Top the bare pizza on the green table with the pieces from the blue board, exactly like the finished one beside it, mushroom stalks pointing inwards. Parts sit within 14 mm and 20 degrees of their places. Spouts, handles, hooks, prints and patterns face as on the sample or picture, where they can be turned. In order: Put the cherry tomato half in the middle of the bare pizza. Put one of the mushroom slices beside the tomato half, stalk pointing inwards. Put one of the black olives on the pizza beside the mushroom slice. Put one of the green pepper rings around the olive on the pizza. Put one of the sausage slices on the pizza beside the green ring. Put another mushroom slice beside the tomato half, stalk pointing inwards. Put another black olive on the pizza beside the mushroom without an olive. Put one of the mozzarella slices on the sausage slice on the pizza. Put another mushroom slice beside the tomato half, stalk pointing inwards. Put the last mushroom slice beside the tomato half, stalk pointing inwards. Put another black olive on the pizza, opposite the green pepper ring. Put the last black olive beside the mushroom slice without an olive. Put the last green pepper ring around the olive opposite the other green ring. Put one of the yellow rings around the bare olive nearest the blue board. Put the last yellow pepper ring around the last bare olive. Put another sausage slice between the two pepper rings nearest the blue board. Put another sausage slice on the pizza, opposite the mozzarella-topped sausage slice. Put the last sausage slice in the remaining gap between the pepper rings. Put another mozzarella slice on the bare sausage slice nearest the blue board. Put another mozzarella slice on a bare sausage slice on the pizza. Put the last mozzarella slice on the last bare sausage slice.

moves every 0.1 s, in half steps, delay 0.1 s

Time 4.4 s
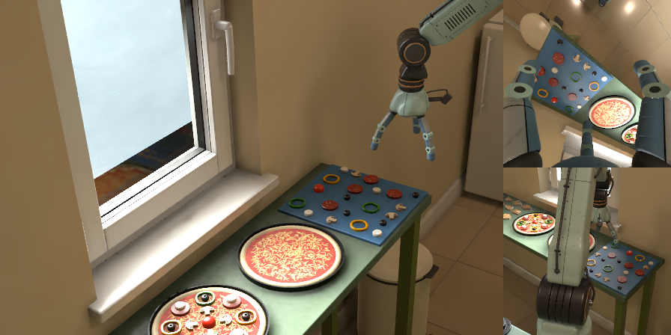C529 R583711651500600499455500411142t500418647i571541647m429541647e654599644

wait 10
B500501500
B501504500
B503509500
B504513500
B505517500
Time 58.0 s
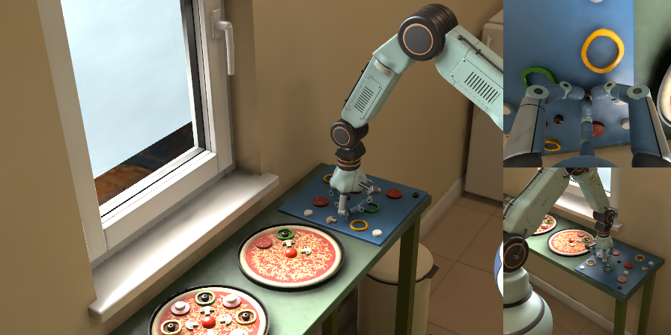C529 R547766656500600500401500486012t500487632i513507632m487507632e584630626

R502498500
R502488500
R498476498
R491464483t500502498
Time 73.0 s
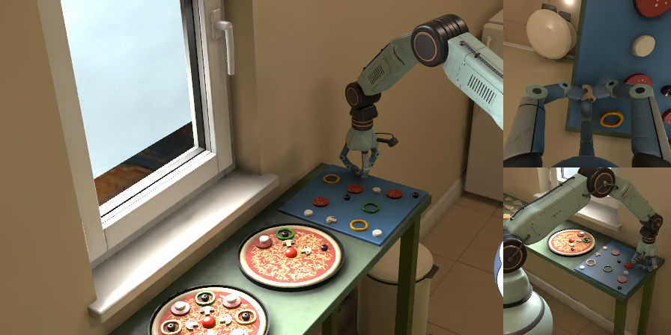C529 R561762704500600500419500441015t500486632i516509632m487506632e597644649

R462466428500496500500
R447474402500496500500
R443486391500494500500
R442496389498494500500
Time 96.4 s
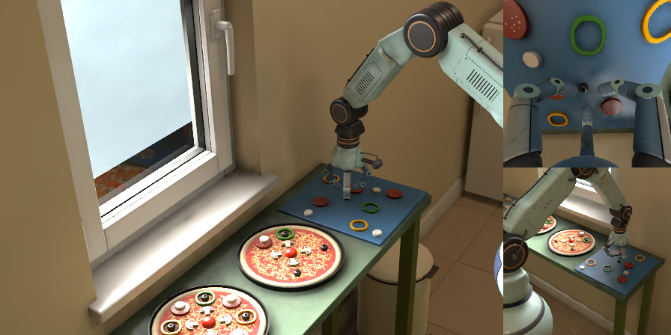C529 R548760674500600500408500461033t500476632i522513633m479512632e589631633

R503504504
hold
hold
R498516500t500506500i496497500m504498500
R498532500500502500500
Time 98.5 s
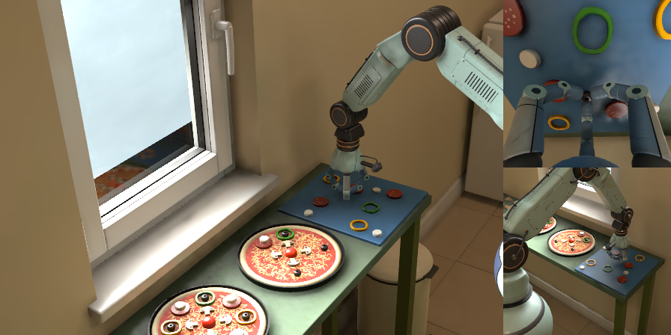C529 R547762674500600500408500462013t500485632i513507632m488507632e588633634

R423478417500486500500
R413488406500484500500
R411496405500482500500
R413500404498482500500
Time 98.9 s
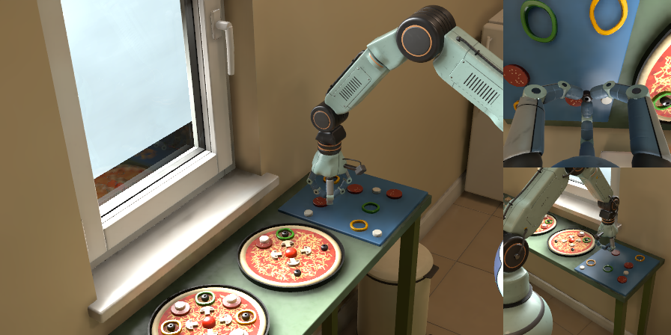C529 R532756658500600501412501453013t500485632i513507632m488507632e582631623

R413500404498484500500
R413500404500484500500
R413500406500484502500
R413500404498484502500
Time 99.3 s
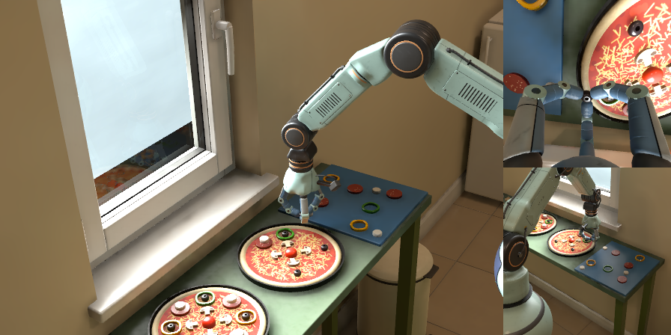C529 R514756637501600501418501442013t500485632i513507632m488507632e573635612

R416502408498484500500
R421504415498484500500
R431506427500486502500
R452512448500490502500
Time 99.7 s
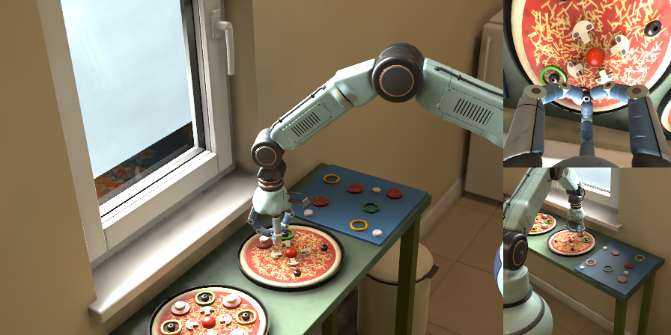C529 R495756617501600500426501433013t500485632i513507632m488507632e565644602

R472522469
R487530486
R495534497
R500528500
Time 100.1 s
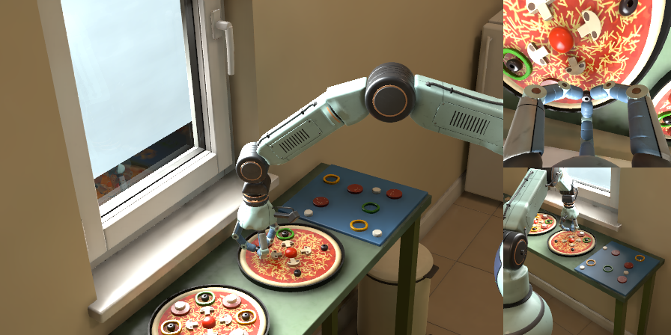C529 R488761609500600500429501430013t500485632i513507632m488507632e560652597

R500520500
hold
hold
hold
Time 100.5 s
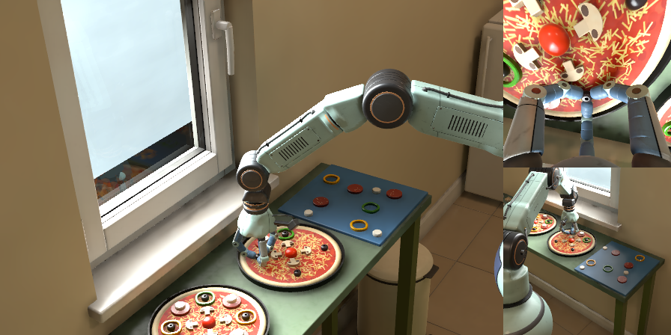C529 R488765609500600500429500430013t500485632i513507632m488507632e560655598

hold
R500498500t500501500i498499499m502498499
R500492500t500499500i499500500m501500500
R500480500t500498500i502501500m498501500
R500470500t500496500i503502500m497502500
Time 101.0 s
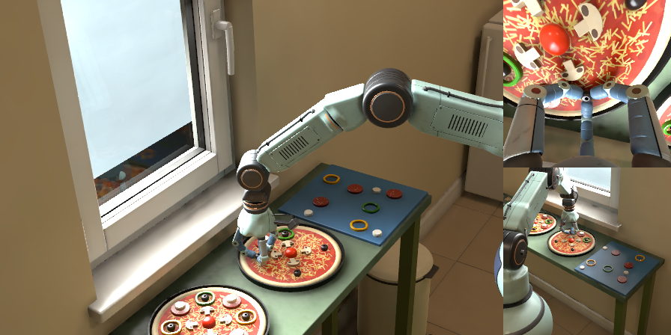C529 R488764609500600500429500430014t500484632i513507633m487507633e560654598

R500478500
Rt500499500i503502500m497502500
hold
R500500500t500500501
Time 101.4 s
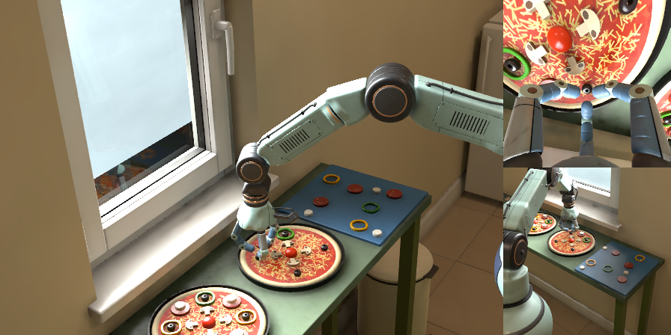C529 R488760609500600500429500430021t500480632i516509633m484509633e561651597

R505498503500498500500t500495500i505503500m495503500
R521488514t500486502i515509505m485509505
R540480527500496500500t500483506i515509507m485509507
R565480545500494500500
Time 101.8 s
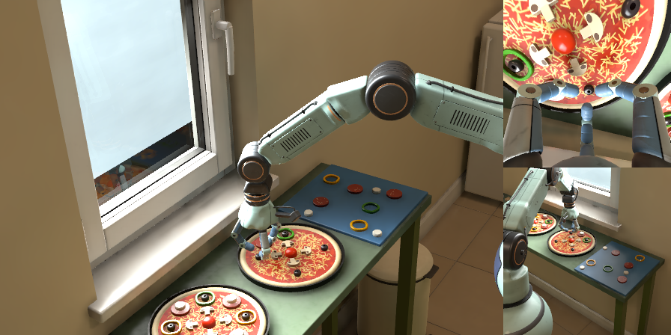C529 R490759610500600500430500429033t500476633i522512634m479512634e562649598

R586486559500492500500
R594492566500492500500t500499501m498501501
R594498566500492498500t500499500
R591500564500492498500t500500499
